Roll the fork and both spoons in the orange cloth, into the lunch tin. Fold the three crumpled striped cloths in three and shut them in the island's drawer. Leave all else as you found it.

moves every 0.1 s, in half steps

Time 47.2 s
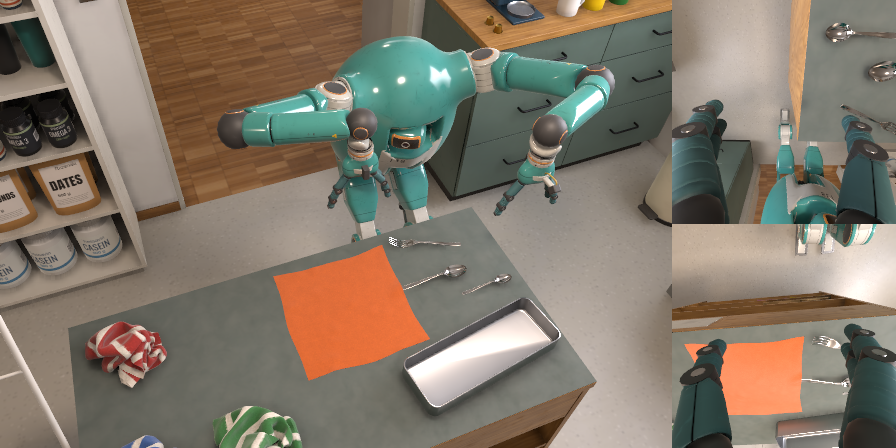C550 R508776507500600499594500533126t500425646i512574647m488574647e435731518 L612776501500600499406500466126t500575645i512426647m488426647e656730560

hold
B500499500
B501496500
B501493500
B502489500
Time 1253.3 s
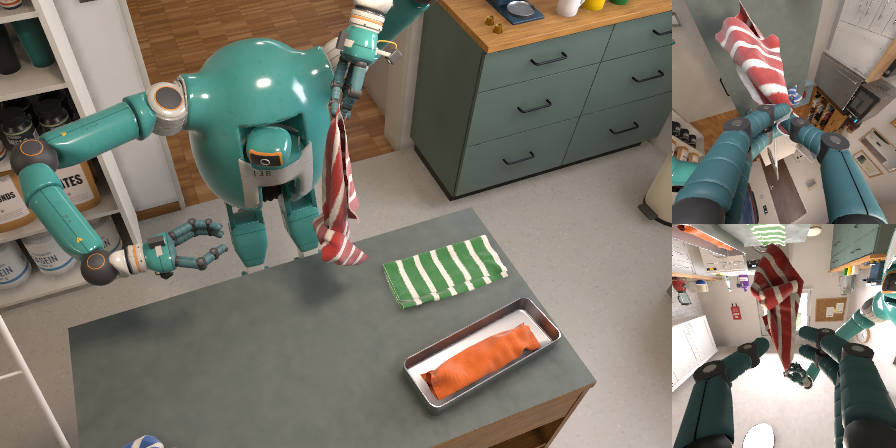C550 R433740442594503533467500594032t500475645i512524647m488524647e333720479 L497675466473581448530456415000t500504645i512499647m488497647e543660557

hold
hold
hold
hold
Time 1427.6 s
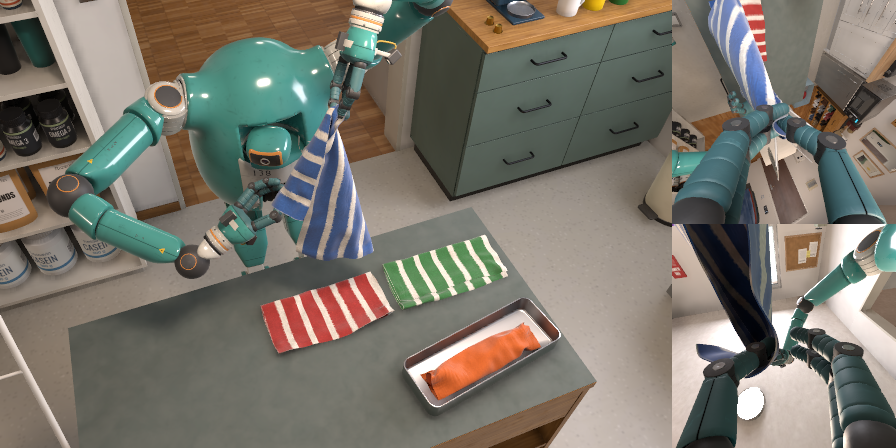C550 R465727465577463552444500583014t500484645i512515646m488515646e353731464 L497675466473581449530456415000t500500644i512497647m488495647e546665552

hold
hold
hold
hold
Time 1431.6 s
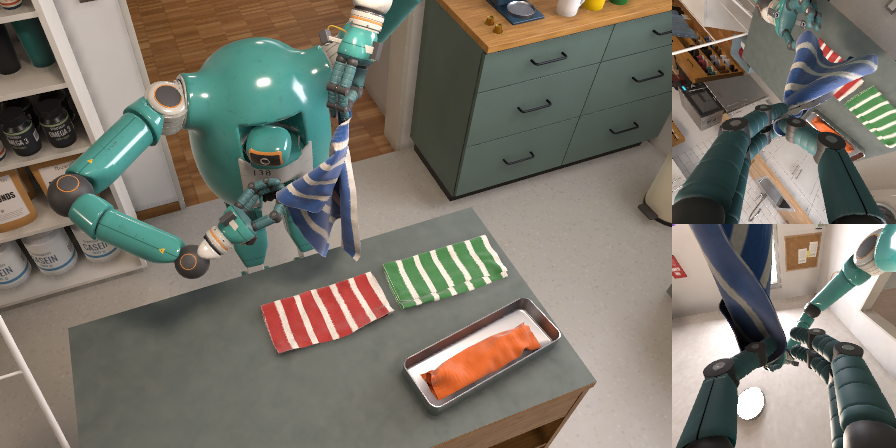C550 R465727465577463552444500583014t500484645i512515646m488515646e353731464 L497675466474582449548557566000t500499644i512496648m488496647e539657560

hold
hold
hold
hold
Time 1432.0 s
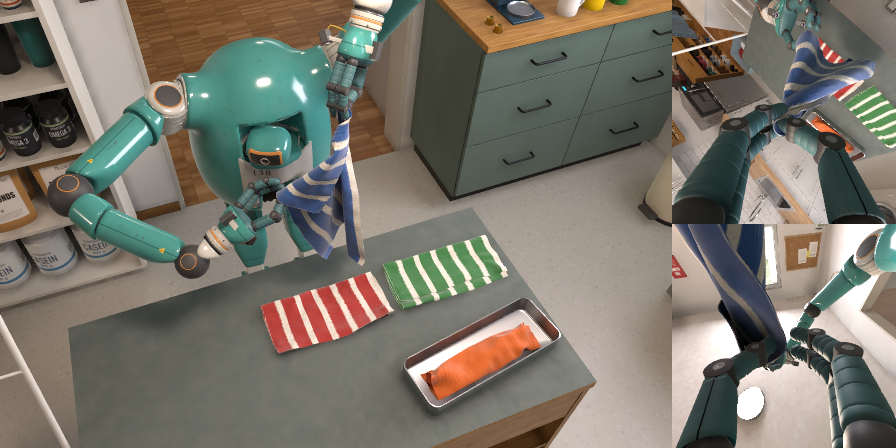C550 R465727465577463552444500583014t500484645i512515646m488515646e353731464 L497675466474582449548557566000t500499644i512496648m488496647e539657560

hold
hold
hold
hold
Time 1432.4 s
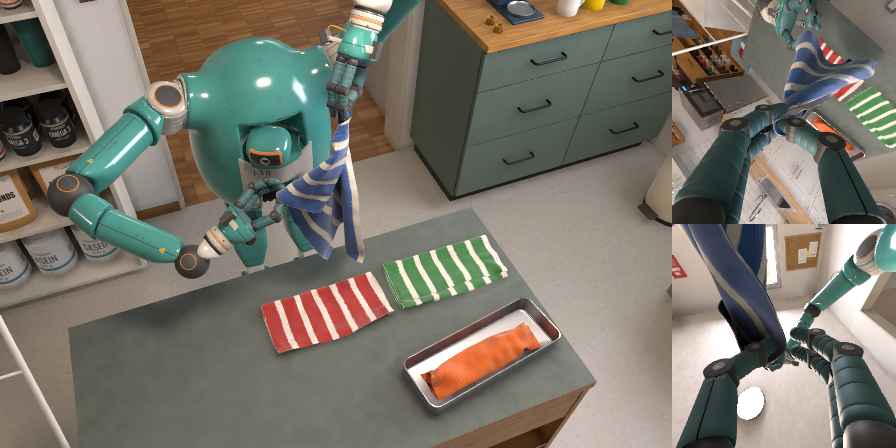C550 R465727465577463552444500583014t500484645i512515646m488515646e353731464 L497675466474582449548557566000t500499644i512496648m488496647e539657560

hold
hold
hold
hold
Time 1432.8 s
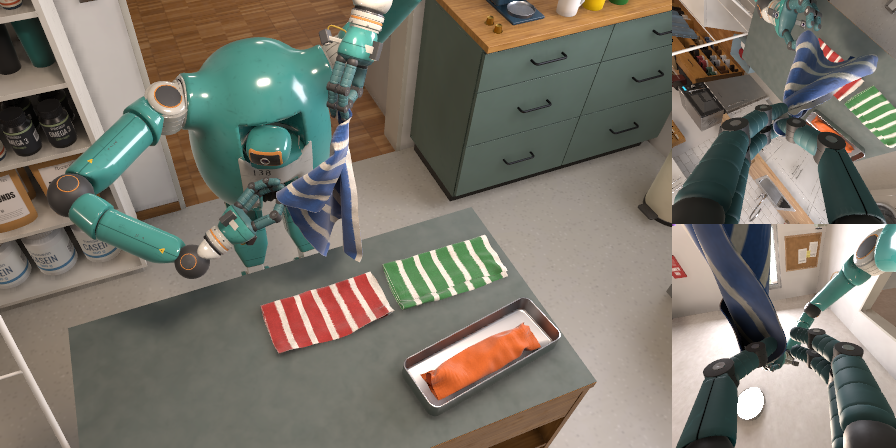C550 R465727465577463552444500583014t500484645i512515646m488515646e353731464 L497675466474582449548557566000t500499644i512496648m488496647e539657560

hold
hold
hold
hold
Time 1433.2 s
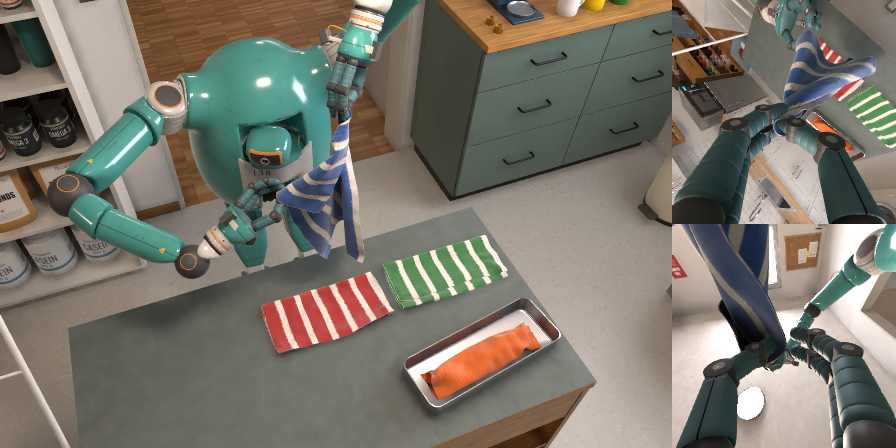C550 R465727465577463552444500583014t500484645i512515646m488515646e353731464 L497675466474582449548557566000t500499644i512496648m488496647e539657560

hold
hold
hold
hold
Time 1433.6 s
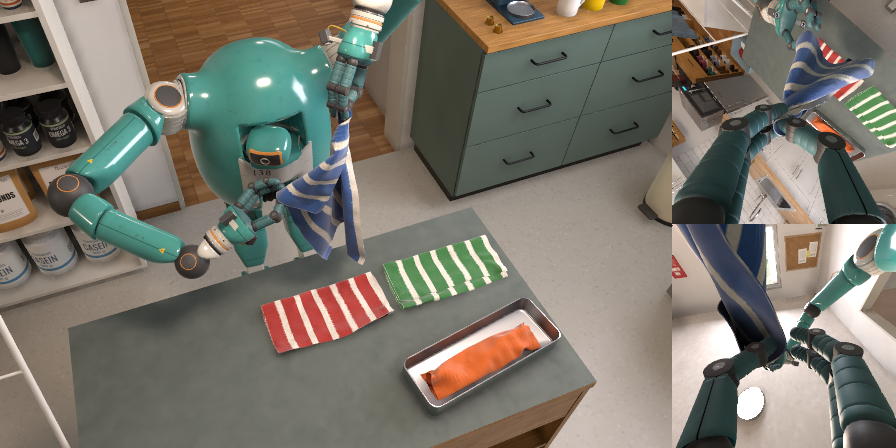C550 R465727465577463552444500583014t500484645i512515646m488515646e353731464 L497675466474582449548557566000t500499644i512496648m488496647e539657560

hold
hold
hold
hold
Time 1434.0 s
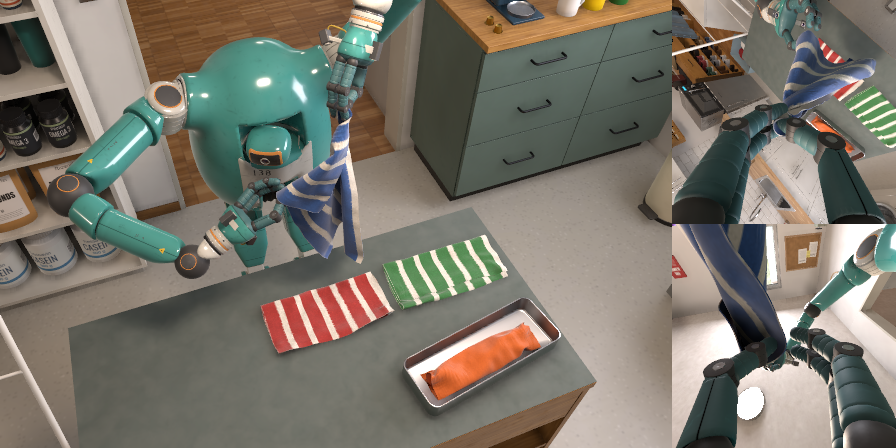C550 R465727465577463552444500583014t500484645i512515646m488515646e353731464 L497675466474582449548557566000t500499644i512496648m488496647e539657560

hold
hold
hold
hold
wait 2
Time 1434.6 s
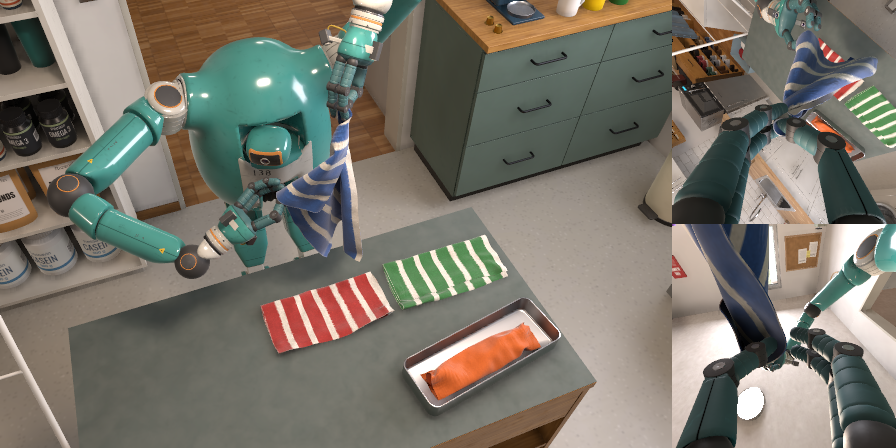C550 R465727465577463552444500583014t500484645i512515646m488515646e353731464 L497675466474582449548557566000t500499644i512496648m488496647e539657560

hold
hold
hold
hold
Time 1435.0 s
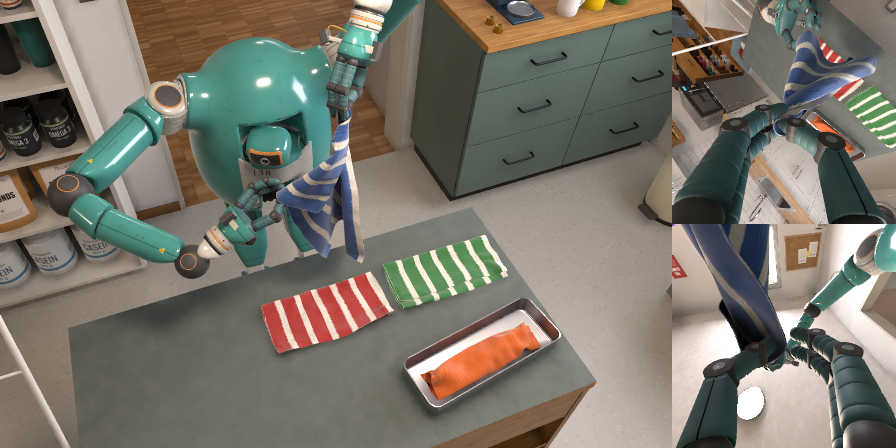C550 R465727465577463552444500583014t500484645i512515646m488515646e353731464 L497675466474582449548557566000t500499644i512496648m488496647e539657560

hold
hold
hold
R498510498t500496500i500504500m500504500
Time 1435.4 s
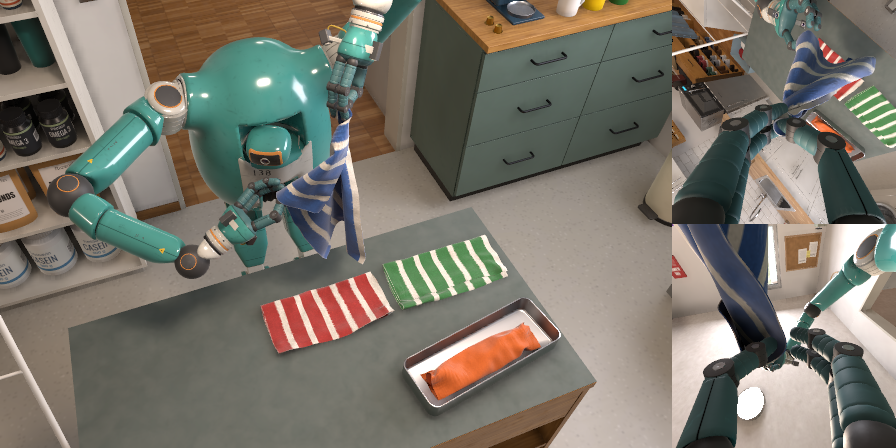C550 R465727465577463552444500583014t500484645i512515646m488515646e353731464 L497675466474582449548557566000t500499644i512496648m488496647e539657560

R497522496t500491500i500509500m500509500
R497528494
R495526493500502500500
R494524491498502500500
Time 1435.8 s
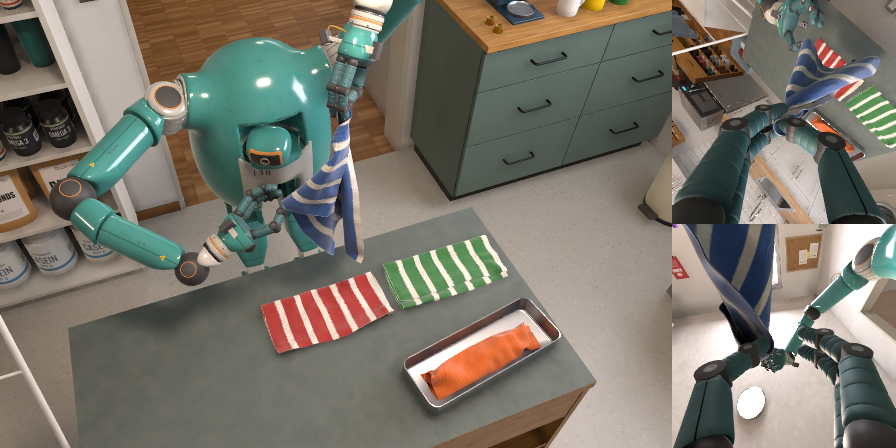C550 R464733463577463551445500583030t500475645i512523646m488523646e353734464 L497675466474582449548557566000t500499644i512496648m488496647e539657560

R494522491498502502500
R492518489497502505500
R489518488496502509500
R489516486494502509500
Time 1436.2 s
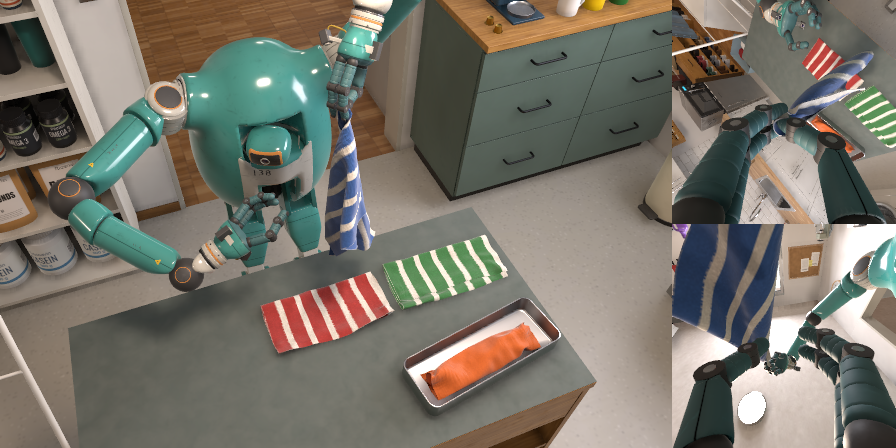C550 R462737461580468551446500584031t500475645i512524646m488524646e352734465 L497675466474582449548557566000t500499644i512496648m488496647e539657560

R489514484494502509500
R487516484494502509500
R486514482496502509500
R486512480494502509500
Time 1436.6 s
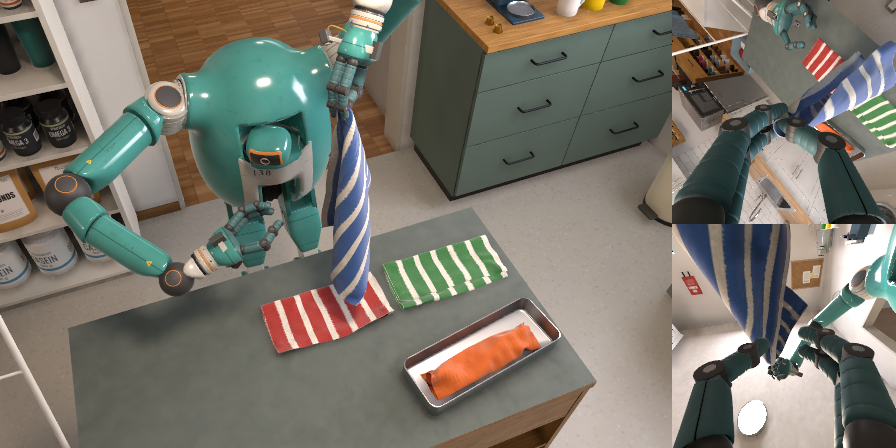C550 R459740457583475551447500585031t500475645i512524646m488524646e351732465 L497675466474582449548557566000t500499644i512496648m488496647e539657560

R486510480494502509500
R491506487
R497502496
hold
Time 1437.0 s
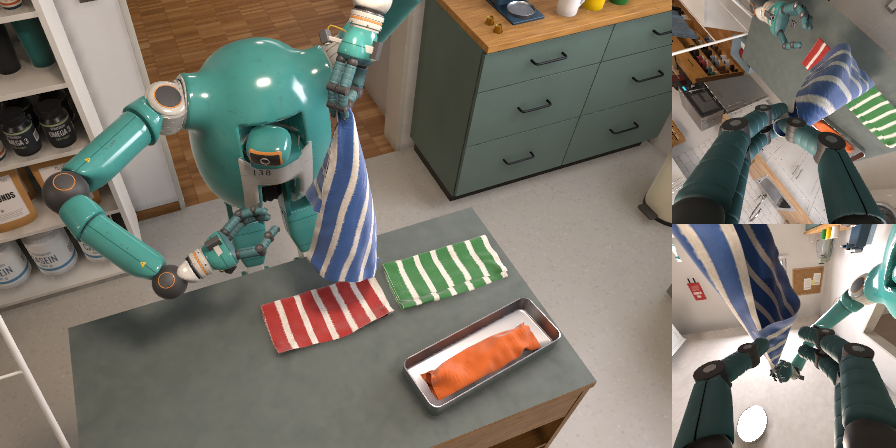C550 R458742455584479551448500585031t500475645i512524646m488524646e350731466 L497675466474582449548557566000t500499644i512496648m488496647e539657560

hold
hold
hold
hold
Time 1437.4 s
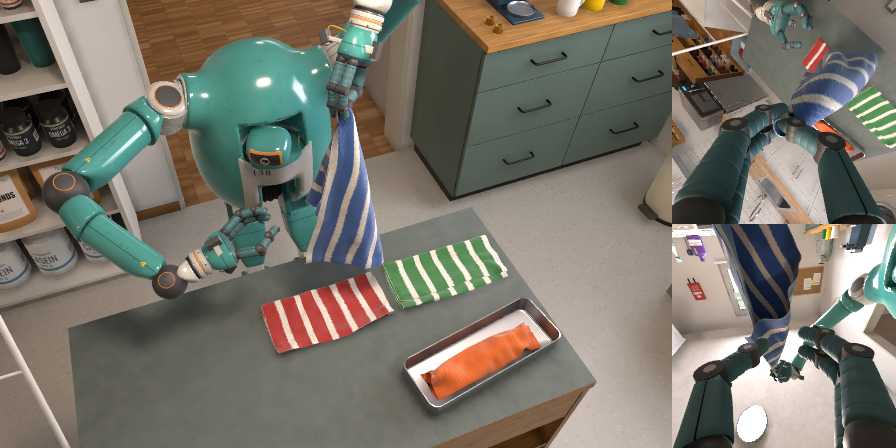C550 R458742455584479551448500585031t500475645i512524646m488524646e350731466 L497675466474582449548557566000t500499644i512496648m488496647e539657560

hold
hold
hold
hold
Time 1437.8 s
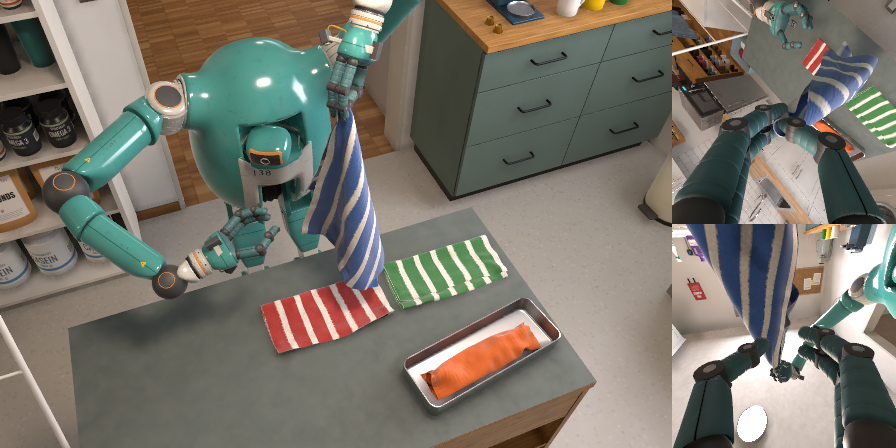C550 R458742455584479551448500585031t500475645i512524646m488524646e350731466 L497675466474582449548557566000t500499644i512496648m488496647e539657560

hold
hold
hold
hold
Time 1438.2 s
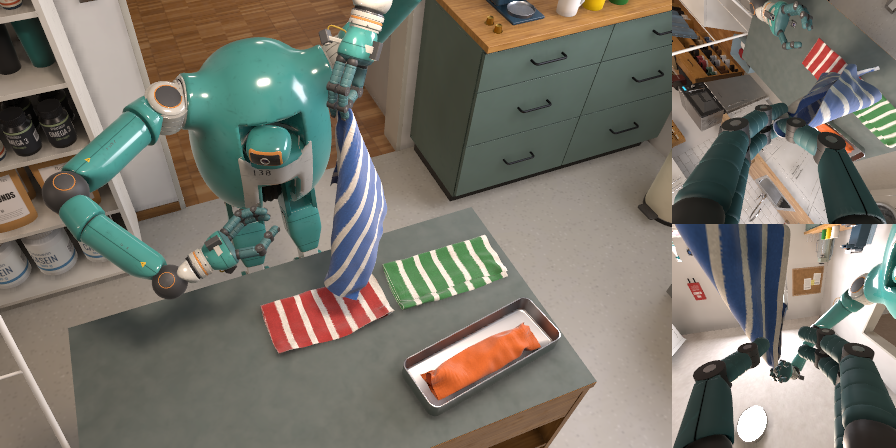C550 R458742455584479551448500585031t500475645i512524646m488524646e350731466 L497675466474582449548557566000t500499644i512496648m488496647e539657560

hold
hold
hold
hold
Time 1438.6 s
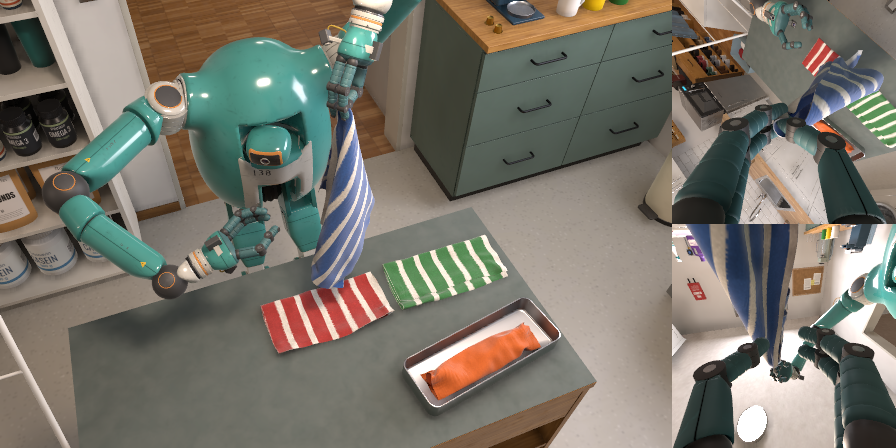C550 R458742455584479551448500585031t500475645i512524646m488524646e350731466 L497675466474582449548557566000t500499644i512496648m488496647e539657560

hold
hold
hold
hold
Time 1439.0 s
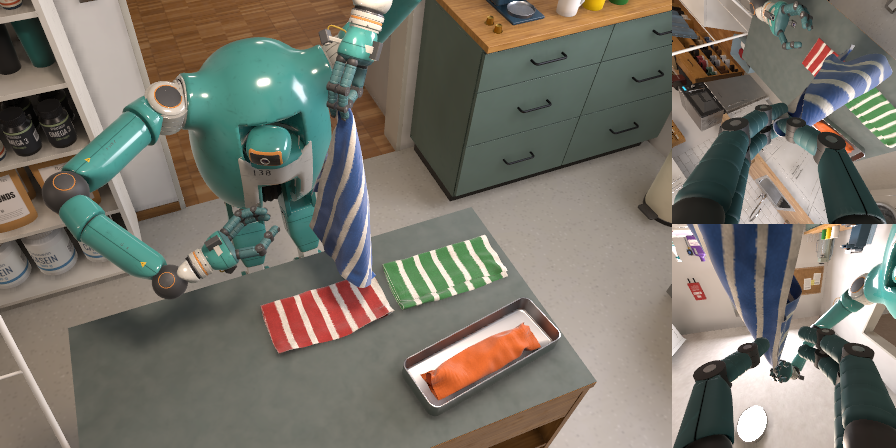C550 R458742455584479551448500585031t500475645i512524646m488524646e350731466 L497675466474582449548557566000t500499644i512496648m488496647e539657560

hold
hold
hold
hold
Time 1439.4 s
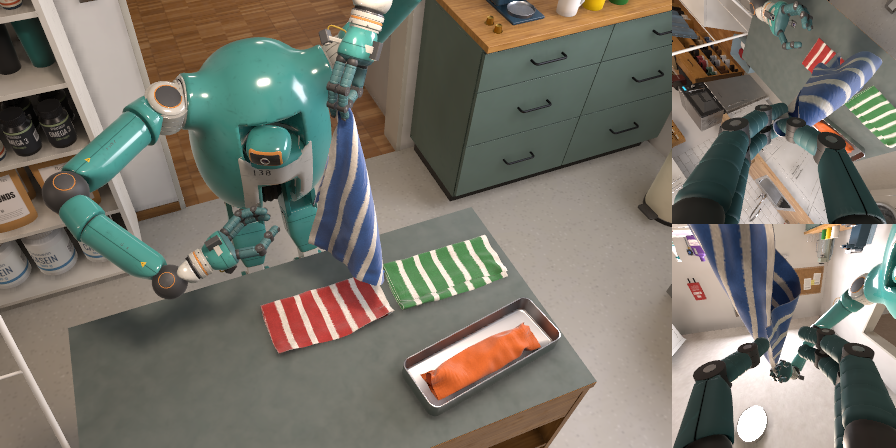C550 R458742455584479551448500585031t500475645i512524646m488524646e350731466 L497675466474582449548557566000t500499644i512496648m488496647e539657560

hold
hold
hold
hold
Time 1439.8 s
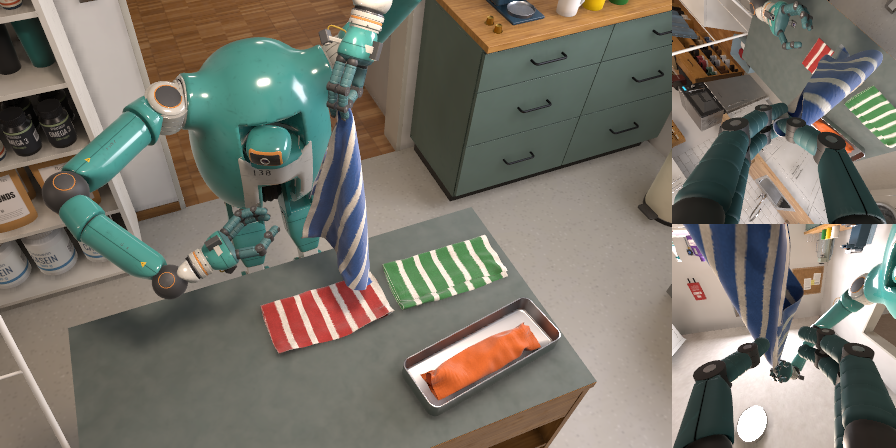C550 R458742455584479551448500585031t500475645i512524646m488524646e350731466 L497675466474582449548557566000t500499644i512496648m488496647e539657560

hold
hold
hold
hold
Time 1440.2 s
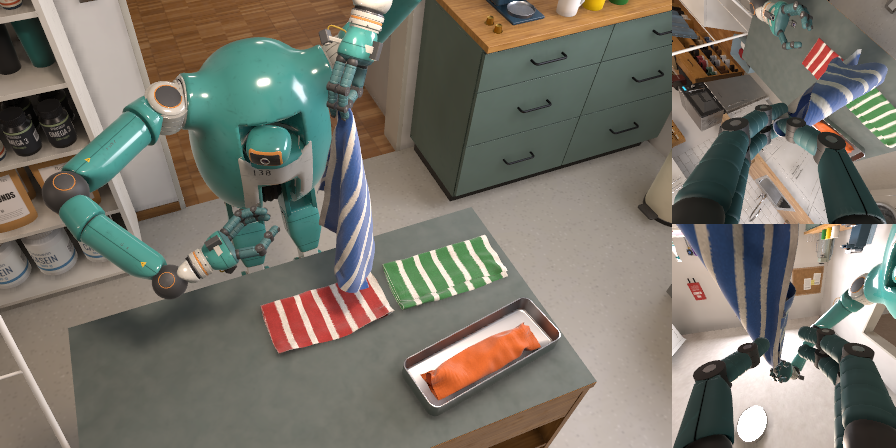C550 R458742455584479551448500585031t500475645i512524646m488524646e350731466 L497675466474582449548557566000t500499644i512496648m488496647e539657560

hold
hold
hold
hold
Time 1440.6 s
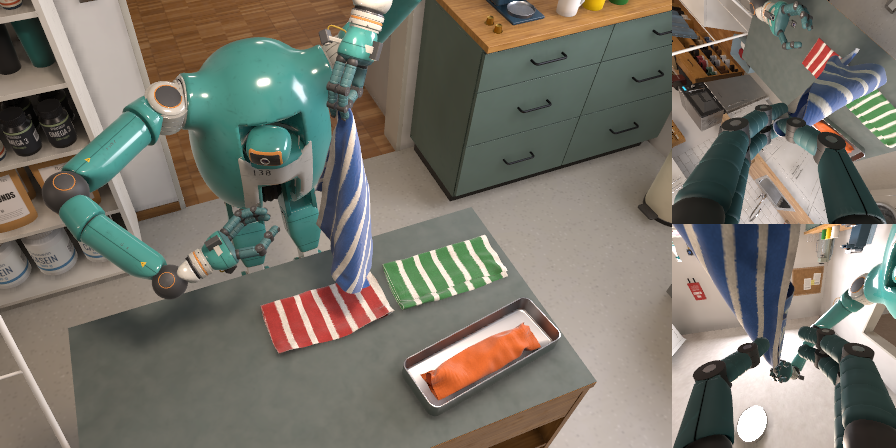C550 R458742455584479551448500585031t500475645i512524646m488524646e350731466 L497675466474582449548557566000t500499644i512496648m488496647e539657560

hold
hold
hold
hold
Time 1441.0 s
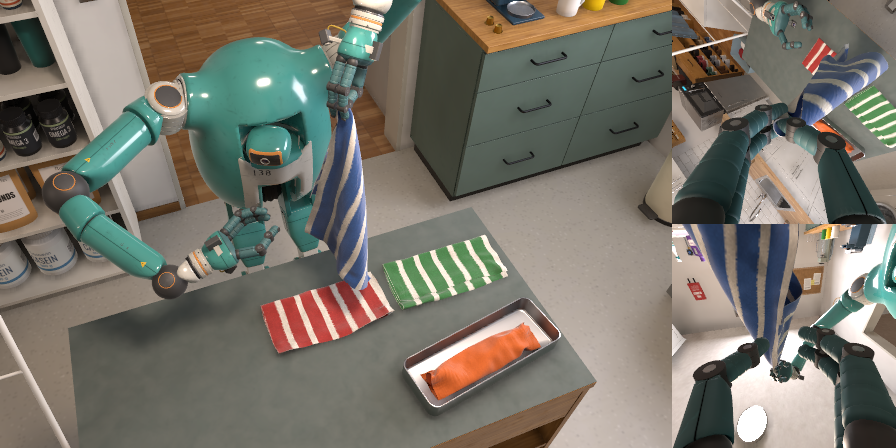C550 R458742455584479551448500585031t500475645i512524646m488524646e350731466 L497675466474582449548557566000t500499644i512496648m488496647e539657560

hold
hold
hold
hold
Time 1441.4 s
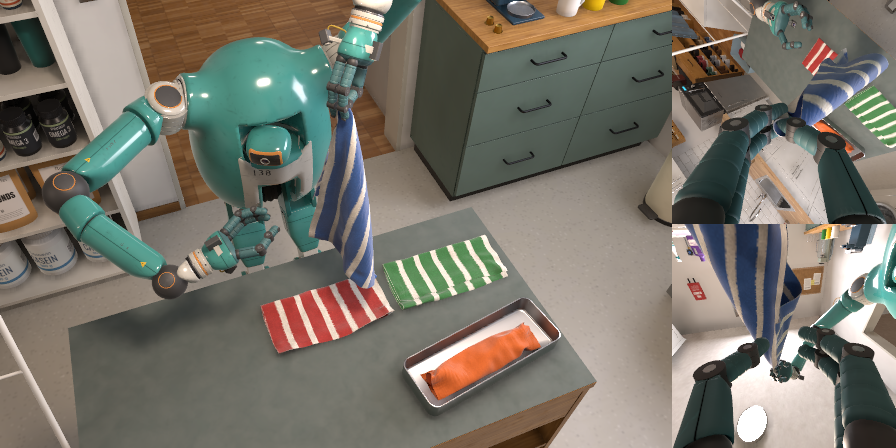C550 R458742455584479551448500585031t500475645i512524646m488524646e350731466 L497675466474582449548557566000t500499644i512496648m488496647e539657560

hold
hold
hold
hold
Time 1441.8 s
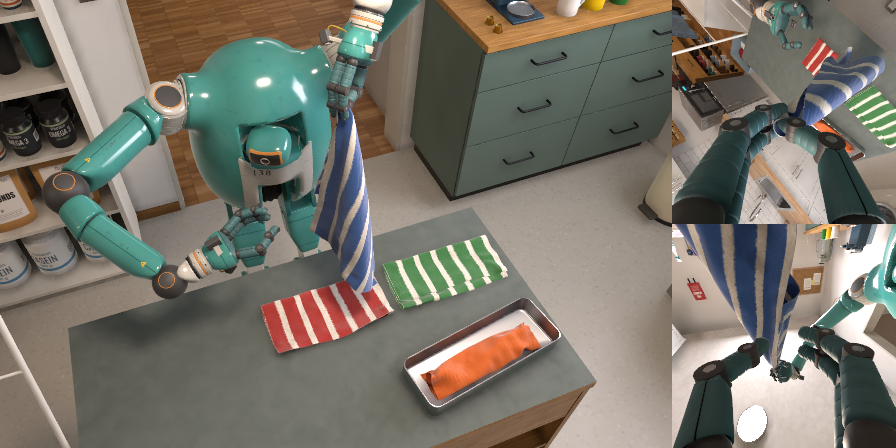C550 R458742455584479551448500585031t500475645i512524646m488524646e350731466 L497675466474582449548557566000t500499644i512496648m488496647e539657560

hold
hold
hold
hold
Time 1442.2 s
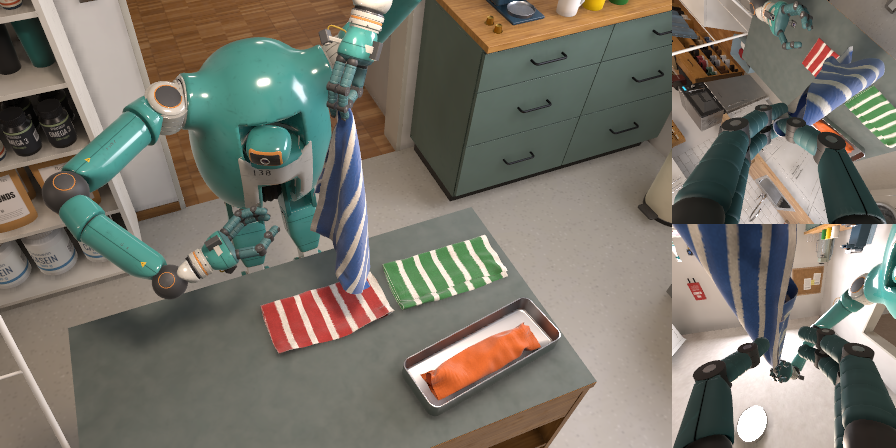C550 R458742455584479551448500585031t500475645i512524646m488524646e350731466 L497675466474582449548557566000t500499644i512496648m488496647e539657560

hold
hold
hold
hold
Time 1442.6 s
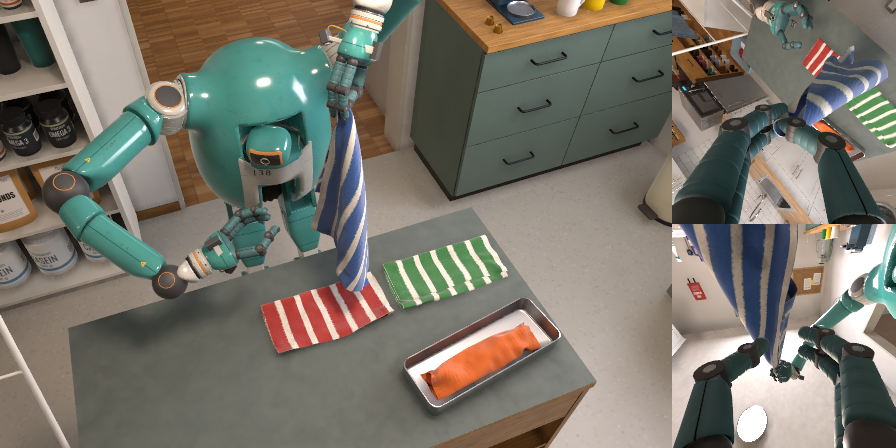C550 R458742455584479551448500585031t500475645i512524646m488524646e350731466 L497675466474582449548557566000t500499644i512496648m488496647e539657560

hold
hold
hold
hold
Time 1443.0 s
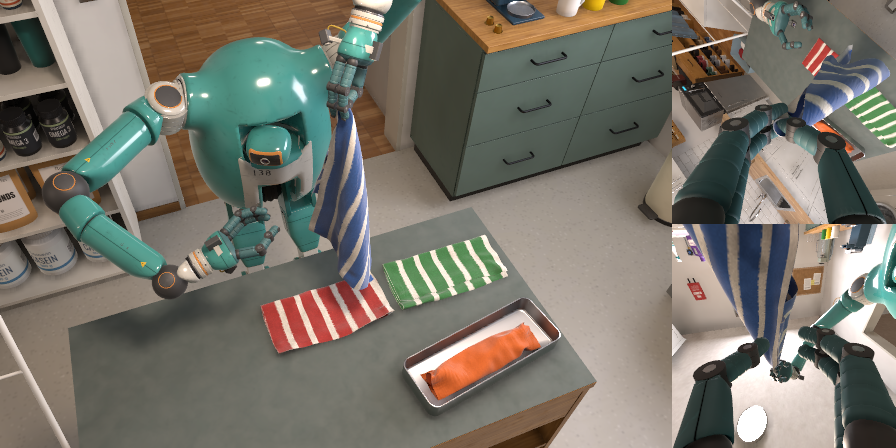C550 R458742455584479551448500585031t500475645i512524646m488524646e350731466 L497675466474582449548557566000t500499644i512496648m488496647e539657560

hold
hold
hold
hold
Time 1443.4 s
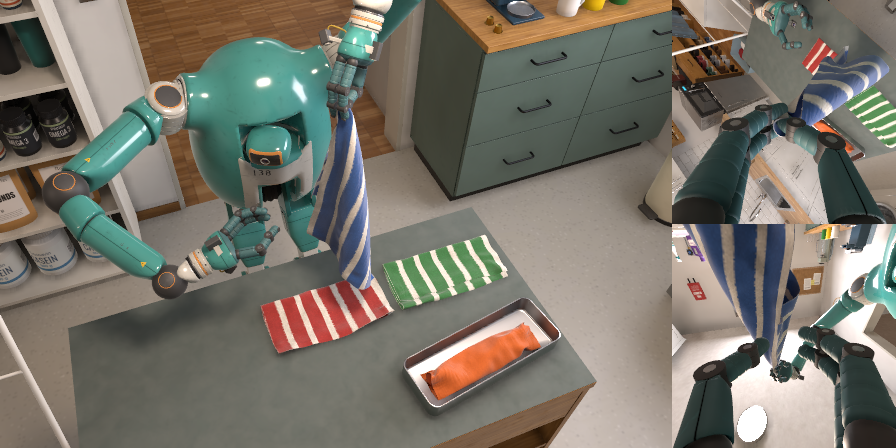C550 R458742455584479551448500585031t500475645i512524646m488524646e350731466 L497675466474582449548557566000t500499644i512496648m488496647e539657560

hold
hold
hold
hold
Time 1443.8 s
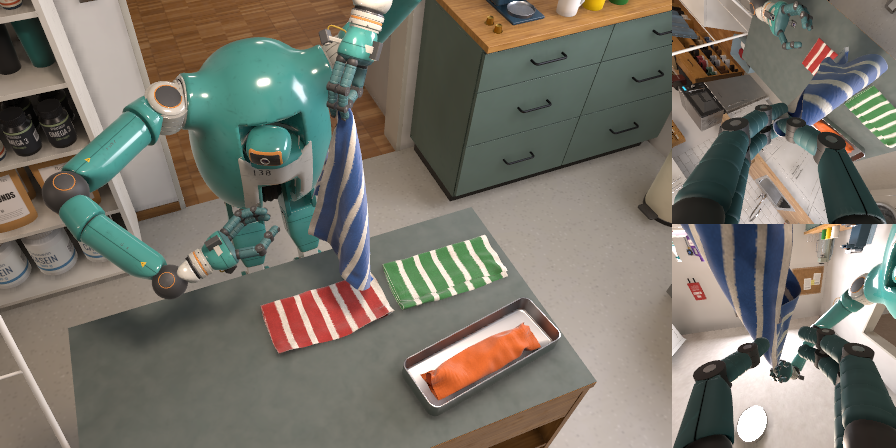C550 R458742455584479551448500585031t500475645i512524646m488524646e350731466 L497675466474582449548557566000t500499644i512496648m488496647e539657560

hold
hold
hold
hold
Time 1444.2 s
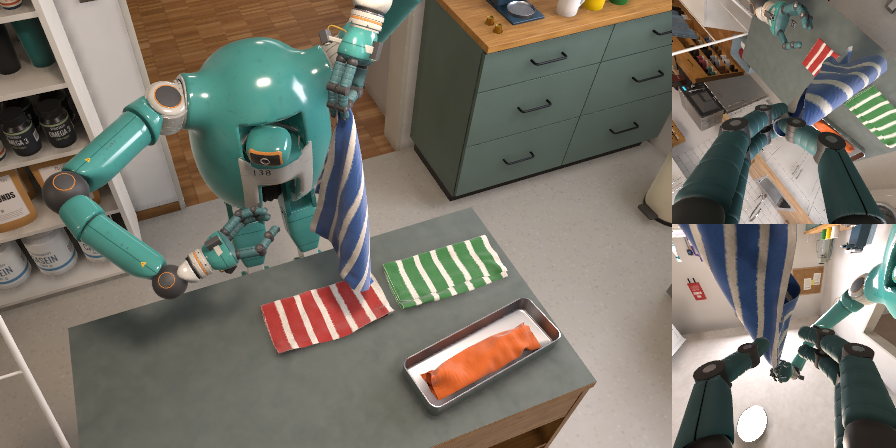C550 R458742455584479551448500585031t500475645i512524646m488524646e350731466 L497675466474582449548557566000t500499644i512496648m488496647e539657560

hold
hold
hold
hold
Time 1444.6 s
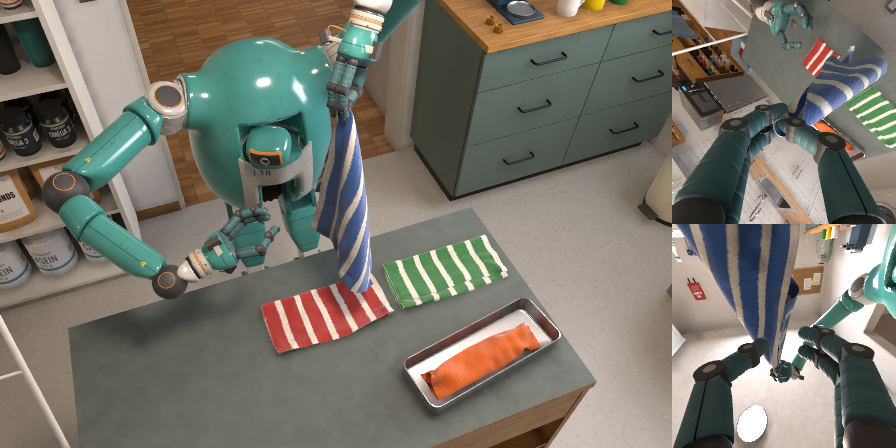C550 R458742455584479551448500585031t500475645i512524646m488524646e350731466 L497675466474582449548557566000t500499644i512496648m488496647e539657560

hold
hold
hold
hold
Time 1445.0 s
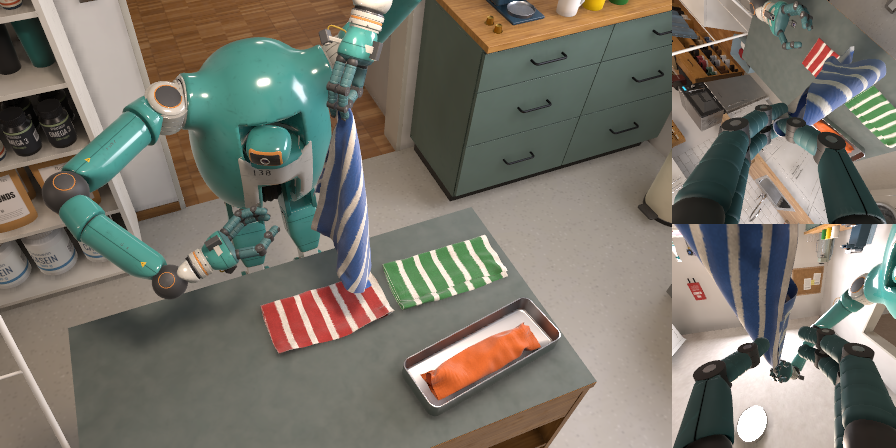C550 R458742455584479551448500585031t500475645i512524646m488524646e350731466 L497675466474582449548557566000t500499644i512496648m488496647e539657560

hold
hold
hold
hold
hold
